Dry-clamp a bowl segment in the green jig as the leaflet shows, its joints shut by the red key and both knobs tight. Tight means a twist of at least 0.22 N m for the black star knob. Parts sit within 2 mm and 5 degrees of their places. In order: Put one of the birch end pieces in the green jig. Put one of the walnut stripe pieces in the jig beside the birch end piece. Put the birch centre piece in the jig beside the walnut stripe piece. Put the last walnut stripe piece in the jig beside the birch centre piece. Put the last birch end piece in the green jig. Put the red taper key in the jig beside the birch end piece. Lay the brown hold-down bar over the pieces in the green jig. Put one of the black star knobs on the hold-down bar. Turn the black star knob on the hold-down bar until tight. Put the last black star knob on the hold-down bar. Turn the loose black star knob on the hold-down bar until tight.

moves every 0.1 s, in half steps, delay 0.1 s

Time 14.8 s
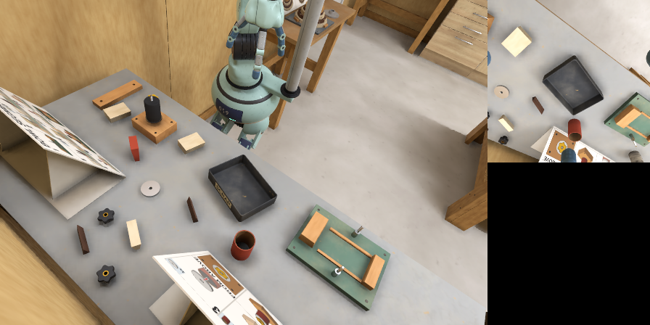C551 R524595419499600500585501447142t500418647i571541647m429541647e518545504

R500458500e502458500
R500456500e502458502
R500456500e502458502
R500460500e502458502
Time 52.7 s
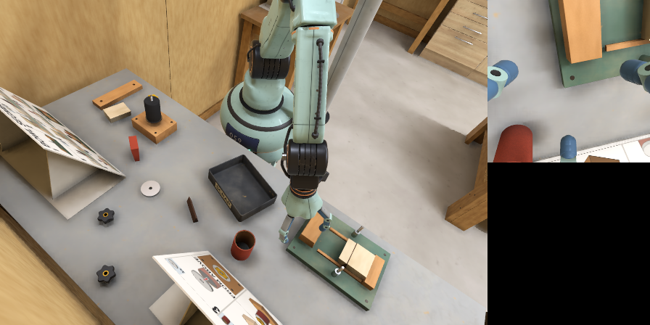C551 R558660333524597493528486405101t500442647i551529647m449529647e538541401

R371490536502468500500
R371496536502468500500
R371502534502470500500
R371508532504470498500
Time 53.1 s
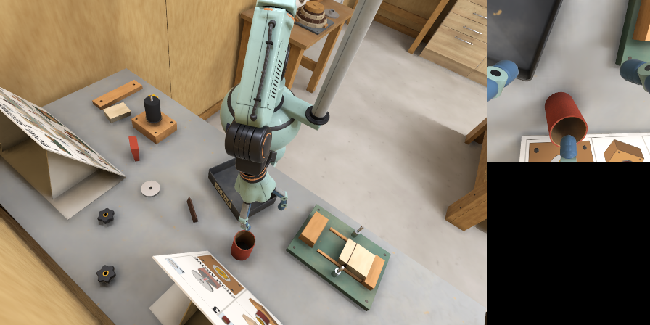C551 R531657341527596499550485414101t500442647i551529647m449529647e527539406

R371514532503468496500
R382518526503470496500
R396520523503474496500
R416524518504478498500
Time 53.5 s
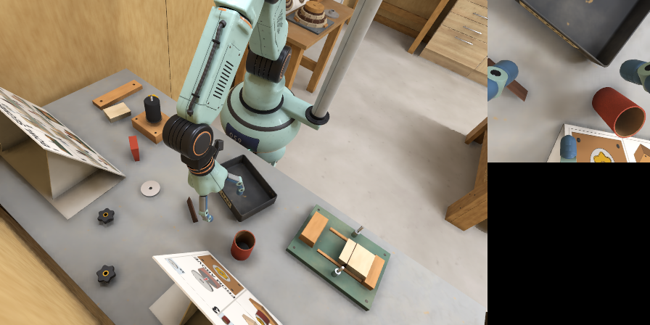C551 R505660348530595507567484427101t500442647i551529647m449529647e516543403

R431526516502482498500
R455528513502488498500
R477526509502492500500
R492516503
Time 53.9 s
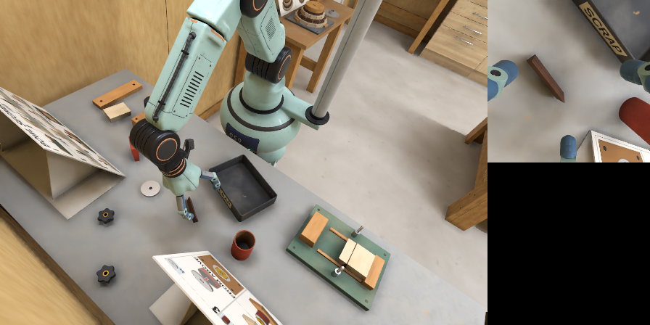C551 R492666351532594512574483435101t500442647i551529647m449529647e507549400

hold
hold
hold
R506518503
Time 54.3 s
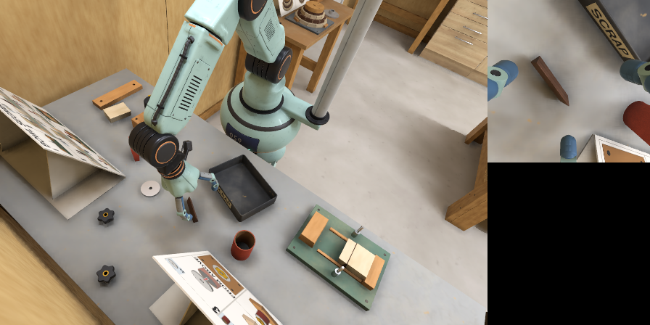C551 R491667351531594512575483436101t500442647i551529647m449529647e506551399

R513538505
R517546504500500498500
R517546504
R515540504
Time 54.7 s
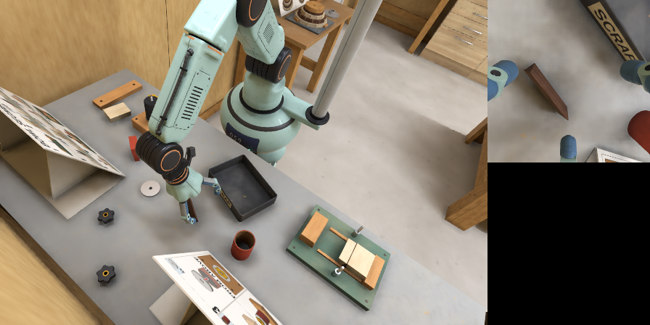C551 R494675352532594512575483436101t500442647i551529647m449529647e506553396

R511530505
R506518503
hold
hold
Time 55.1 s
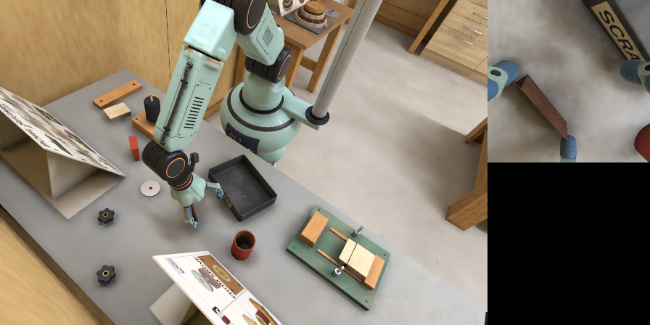C551 R496680353532594512575483436101t500442647i551529647m449529647e505556394

hold
Rt500509500m509495500
hold
Rt500508500
hold
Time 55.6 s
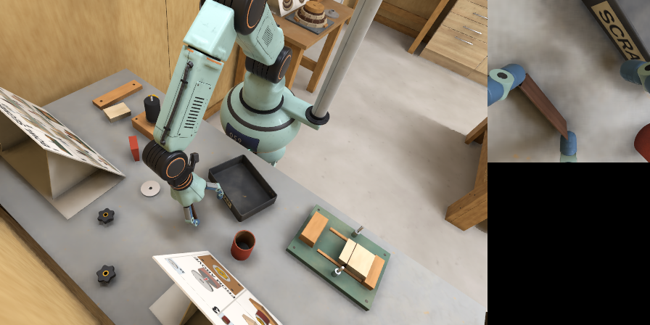C551 R496680353532594512575483436091t500449647i551529647m456525647e505556394

Rt500505499m504498499
Rt500508499m506496499
Rt500510498m507495499
Rm507493499
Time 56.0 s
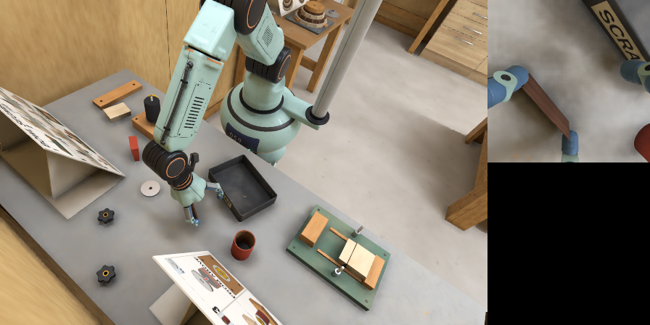C551 R496680353532594512575483436089t500452646i551529647m457527646e505556394

Rt500508499m507490499
Rt500507500m507486499
hold
hold
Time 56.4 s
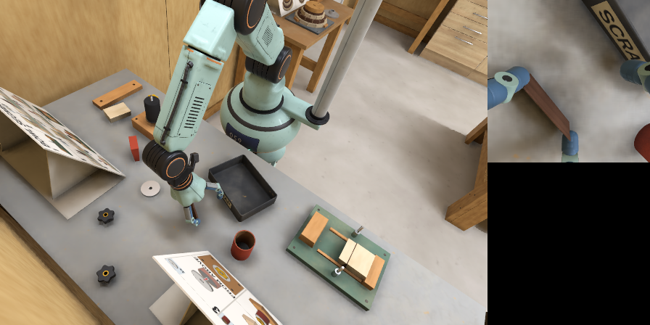C551 R496680353532594512575483436089t500452646i551529647m457526646e505556394

R504478500500502500500
R512456499500504502500
R538440495498510502500
R565438490497518504500
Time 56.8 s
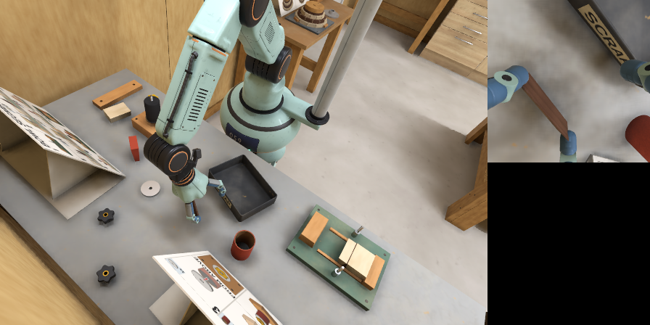C551 R498674353532594511573483434089t500451646i551529647m456525646e507553396

R591444485497526504500
R610454481497532504500
R616464476498534502500
R619470472498534500500
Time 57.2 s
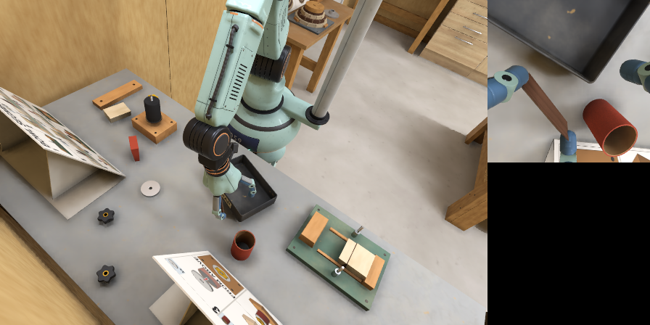C551 R519663349529596502559484421089t500451646i551529647m456525646e519542404

R617476468498534498500
R619482466498534498500
R618490462500534498500
R620496459500534496500
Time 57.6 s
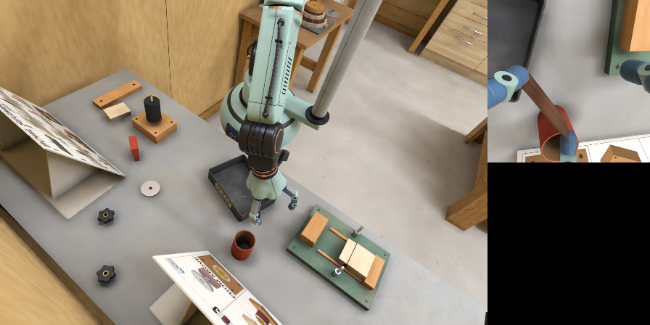C551 R545658341527596494537483409089t500451647i551529647m456525646e530538408

R620502459500532496500
R620506459499532494500
R618506460499532494500
R614504460499530494500
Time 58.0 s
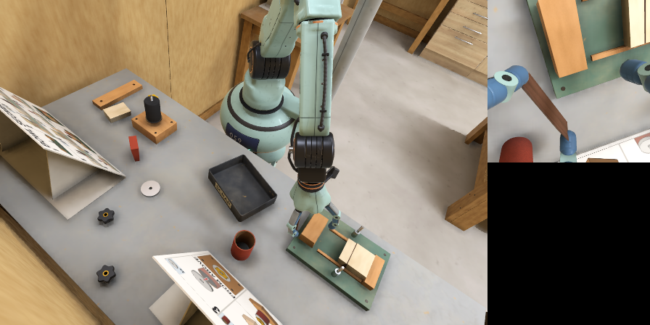C551 R571658332527595487513483402089t500451647i551529647m456525646e539539404

R602502464499528494500
R591502469499526494500
R578504475499520494500
R562510478500516496500
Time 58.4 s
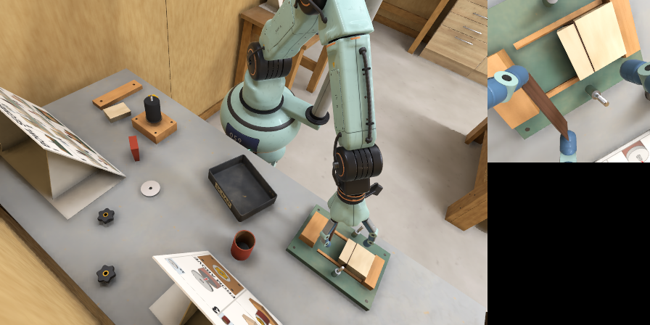C551 R592659325527595482492483402089t500451647i551529647m456525646e549543399

R542516485498512498500
R525518491498506498500
R512512497500502498500
hold
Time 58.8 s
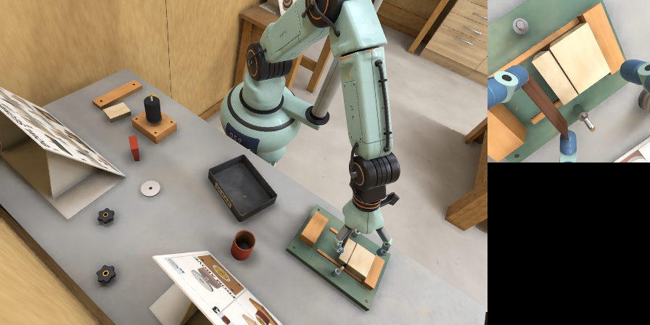C551 R600662322526594479485483403089t500451647i551529647m456525646e554547395

hold
hold
R500516500
R502530500500500502500
R504538498502500504500
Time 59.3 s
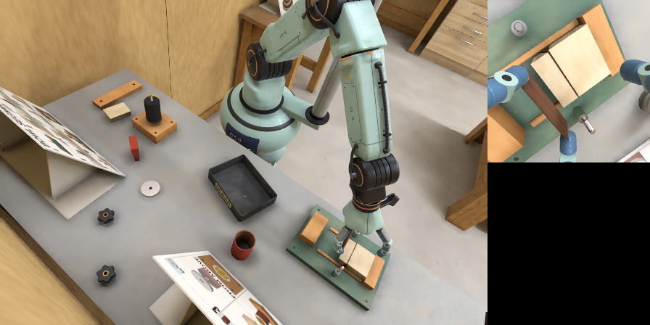C551 R601664322527594480485483403089t500451647i551529647m456525646e555549393

R504540498
R506538497
R506530497500498502500
R507526495
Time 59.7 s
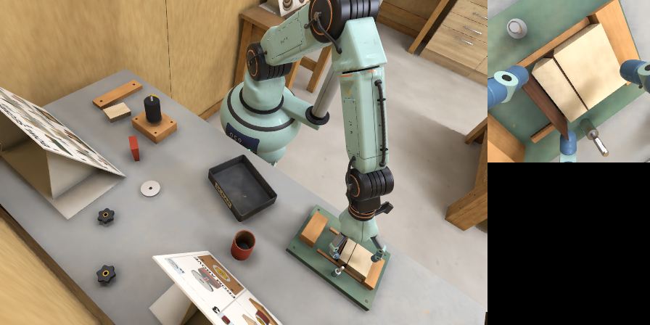C551 R601672322525595481485484402089t500451647i551529647m456525646e557552390

R507520495
R505514495
R505506495
hold
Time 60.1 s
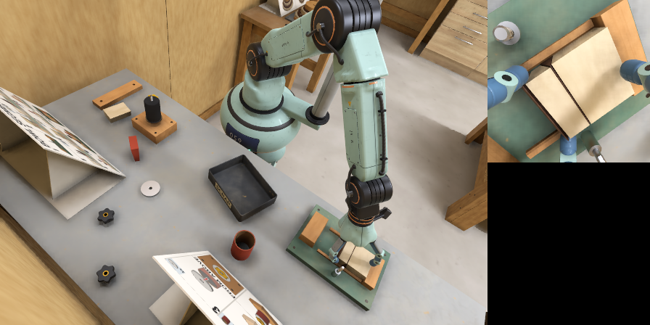C551 R603676320524595481486484402089t500451647i551529647m456525646e559555387

R502502500
hold
hold
Rt500500501m502500500
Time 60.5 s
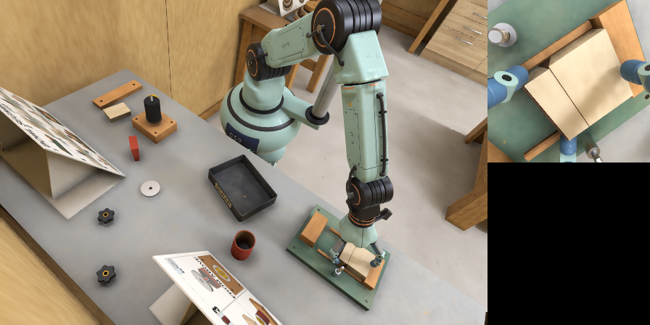C551 R603676320524595481486484402089t500451646i551529647m456525646e559556387

Rt500500501m501500500
Rt500499500i501501500m499500500
Rt500497499i503502500m497500500
Rt500495499i505503500m495501500
Rt500489500i504502500m492504500
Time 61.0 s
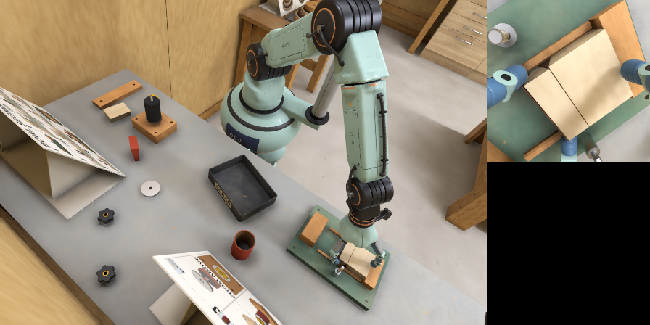C551 R603676320525595481486484402092t500450647i552530647m455526646e559556387

Rt500489500i499500500m491504500
Rt500493500i497498500m491504500
Rt500499500m493503500
Rt500502500m500501500
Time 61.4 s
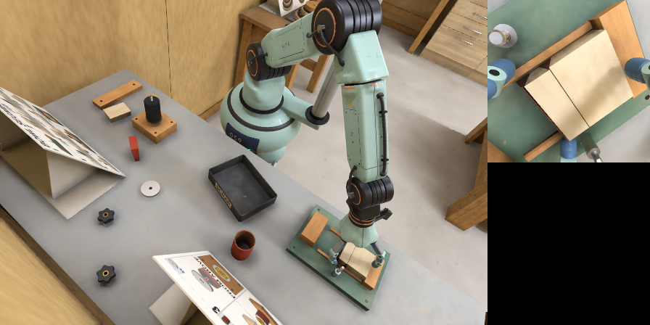C551 R603677320524595481486484402106t500439646i553531647m446530647e559556387

R498494500m503499500
R493478507
R482460516500498502500i499500500
R456452534503492506500
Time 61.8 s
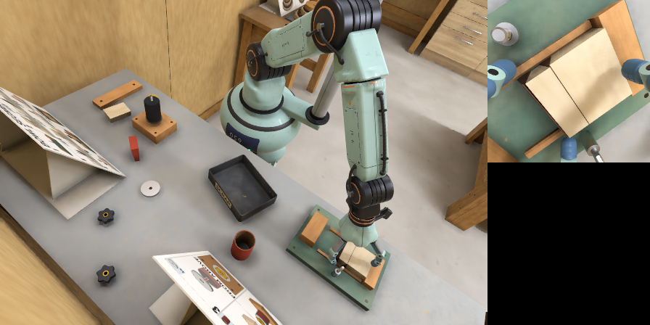C551 R603675321525595481486484402104t500440646i552530647m448530646e559554388

R430452553503488508500
R410460569503486508500
R400470576505484507500
R396478577505482509500
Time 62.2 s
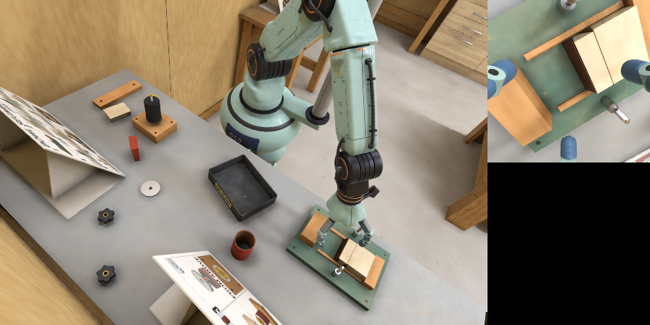C551 R589665332522596484495485401103t500440646i551530647m448530646e550544398

R394482577505482511500
R393486579507484511500
R393486579507484509500
R394486575507484509500
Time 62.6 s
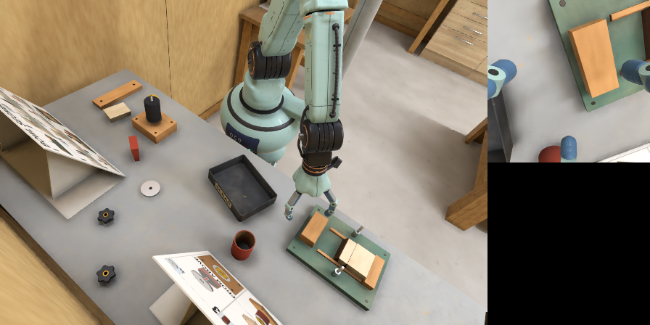C551 R566661349517598489508488401103t500440646i551530647m448530646e540535412

R392486575507484511500
R392486573507484511500
R392484573509484509500
R390482576509484509500
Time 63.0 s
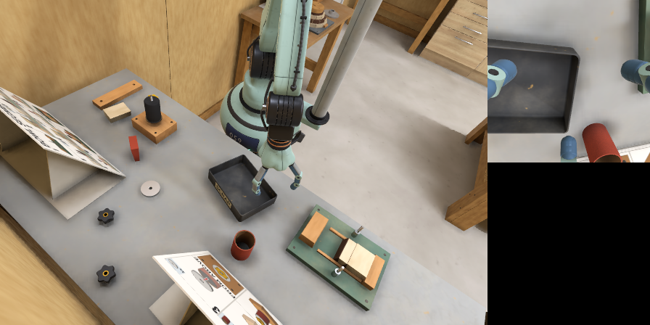C551 R543657365512599495521492402103t500440646i551530647m448530646e533530425

R392482577507484511500
R394480577507482511500
R397478579507482509500
R397476583509482509500
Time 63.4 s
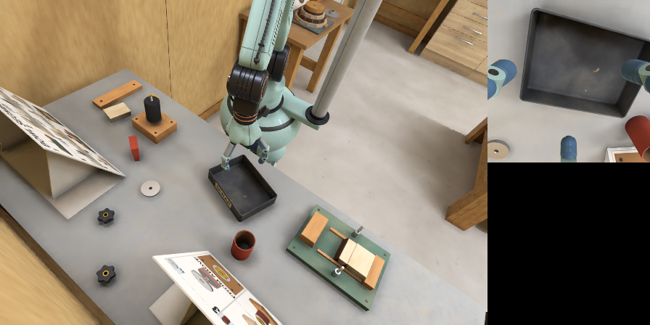C551 R520653382507600501533498406103t500440646i551530647m448530646e532527438

R400476587509482509500
R402474586507482509500
R404474588507482509500
R402476590507480507500
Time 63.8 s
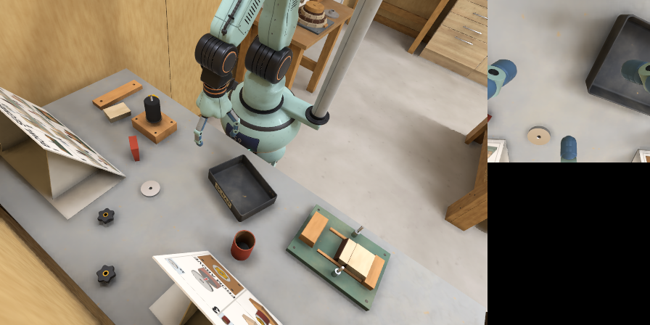C551 R498648400503600505546504411103t500440646i551530647m448530646e536526446

R402478588507480507500
R400482587509482509500
R397486585511484509500
R395492581509484509500
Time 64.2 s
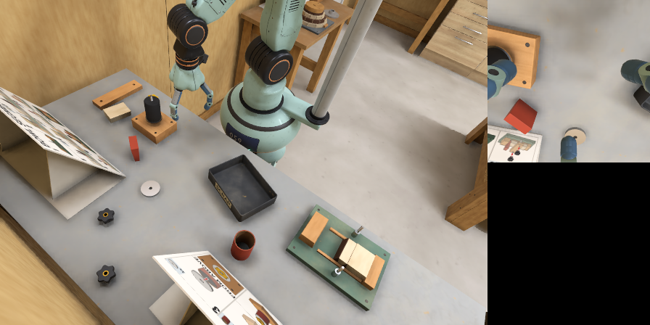C551 R477643420498600509558509419103t500441646i551530647m449530646e538526445

R392502575509486511500
R387516568511488511500
R382528556513492510500
R382540542512496513500
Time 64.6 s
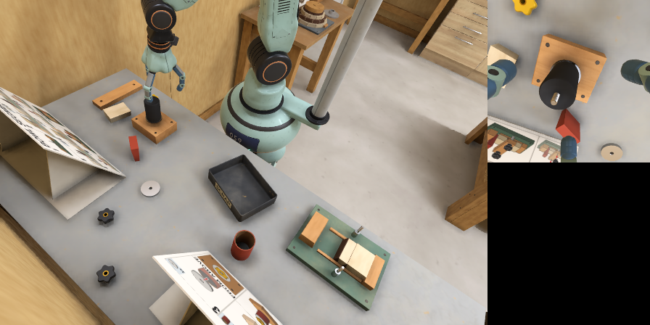C551 R451644438490598515566517427103t500440646i551530647m449530646e520529440

R385552532512498515500
R396558523512502513500
R407558513510502513500
R424556507507502511500
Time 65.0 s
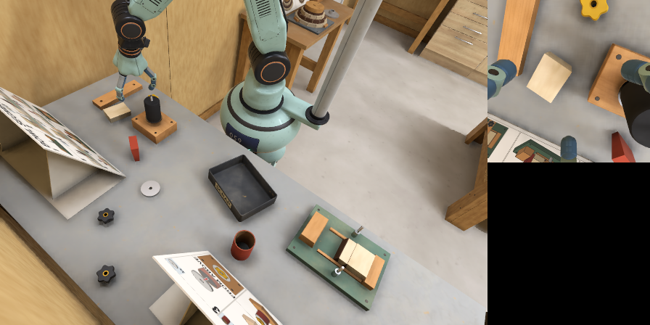C551 R430654444484596522565527429103t500440646i551530647m449530646e503534437

R442550503505502509500
R460540503503502508500
R474532503501502506500
R488518503
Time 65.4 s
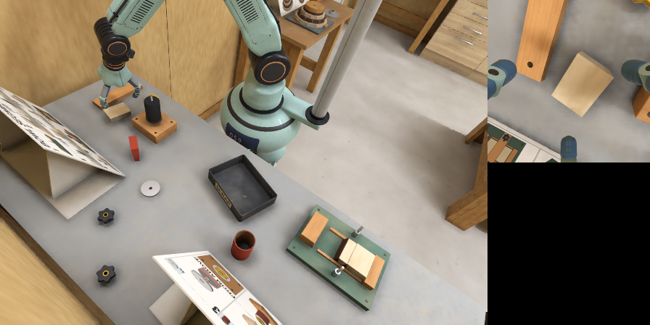C551 R416664445479594526562533429103t500441646i551530647m449530646e490542435

R496506500
hold
hold
R494518501
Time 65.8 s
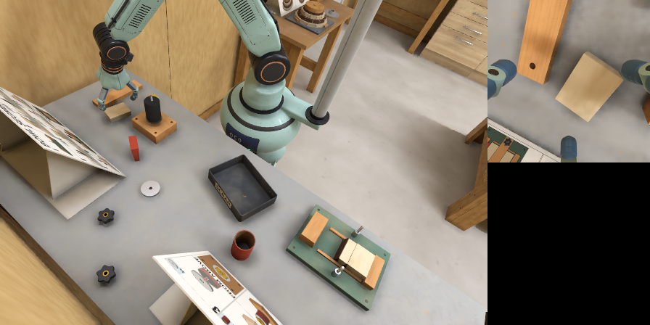C551 R415666445478594526561534428103t500441646i551530647m449530646e487544435

R490536503
R487546506
R487546508
R491540509
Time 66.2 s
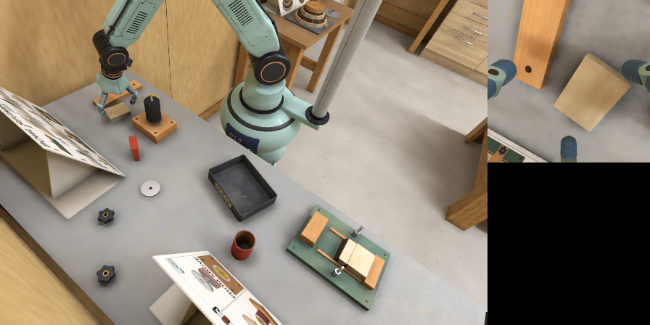C551 R413673446478594526561534429103t500440646i551530647m449530646e483548434

R493530507
R497516504
hold
hold
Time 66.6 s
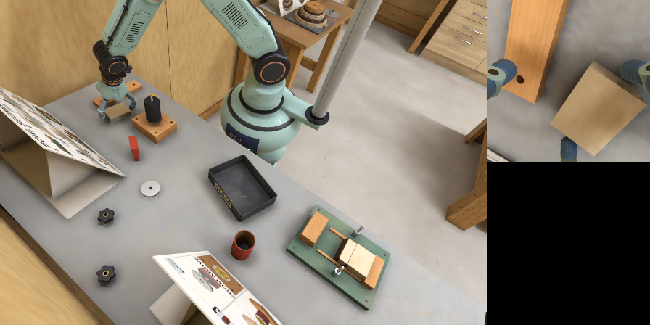C551 R411679447478594526561534429103t500440646i551530647m449530646e478552434

hold
Ri489493500m511494500
hold
hold
Ri495497500m507496500
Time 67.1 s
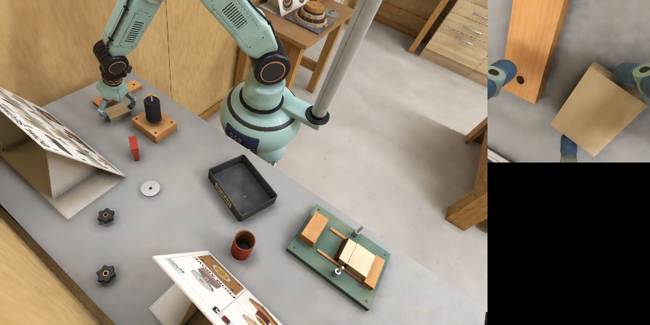C551 R411679448478594526561534429092t500440646i545526647m455526647e478552434

Ri491497499m510495499
Ri488496499m513495499
Ri485496498m515495498
Ri482497498m517497498
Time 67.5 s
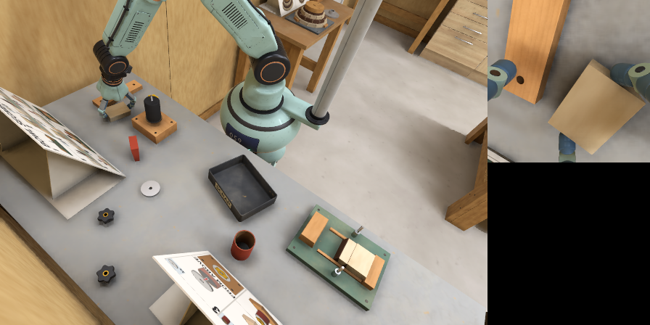C551 R411679448478594526561534429090t500440646i544524647m457523647e478552434

Ri481498498m518499498
Ri481500497m520500497
hold
hold
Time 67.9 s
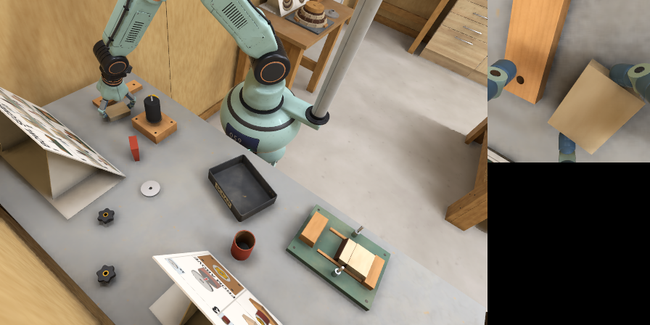C551 R411679448478594526561534429089t500440646i544524647m457523647e478552434

R501478492
R504454481502500498500
R511436456501498494500
R520428431501498490500
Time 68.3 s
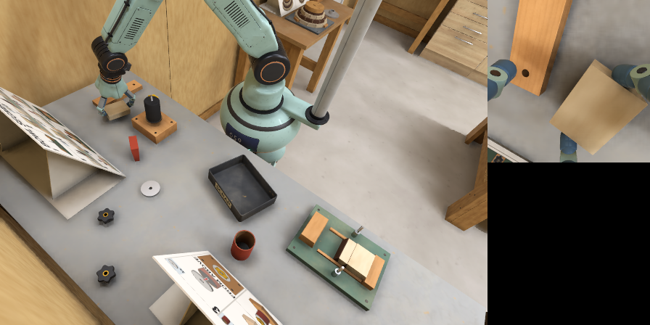C551 R412673445479594527561534429090t500440646i544526646m458524647e483548433

R533432409503498488500
R546444396503496488500
R560456394501496490500
R574466398501496490500
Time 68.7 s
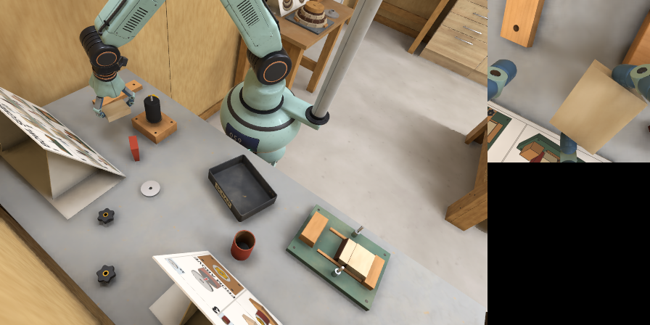C551 R420659424485595528566530431090t500440646i544526646m458524647e493542427

R590476409
R601484415500496496500
R610492426498496498500
R615498436498496498500
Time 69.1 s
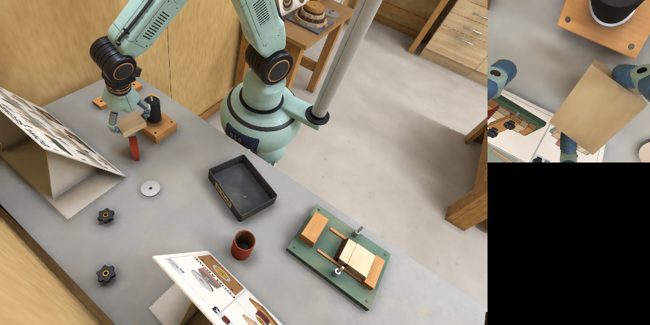C551 R437655407487595528568529433090t500440646i544526646m458524647e502539423

R620502441498498500500
R620506445498498500500
R623508447498496502500
R623508449498496502500
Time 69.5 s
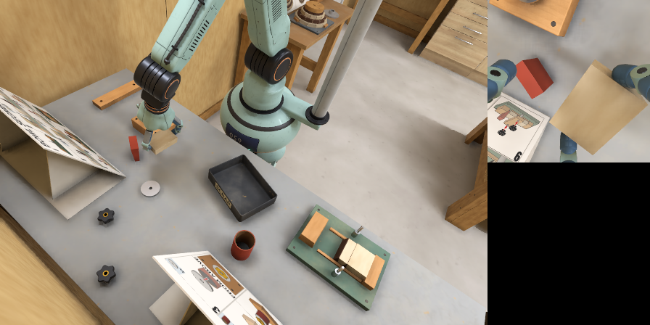C551 R466655393484595527570530435090t500440646i544526646m458524647e517534422

R625508449498498500500
R623508447498498500500
R620508445498496500500
R622506443498496500500
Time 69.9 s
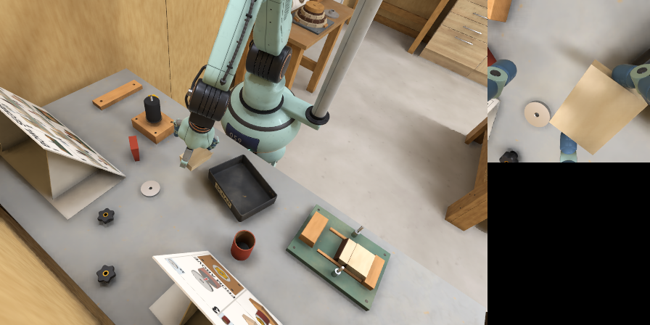C551 R492656381481595525570531436090t500440646i544526646m458524647e526533419

R620504441500498500500
R617504438500498500500
R617504436498496498500
R617502438498496498500
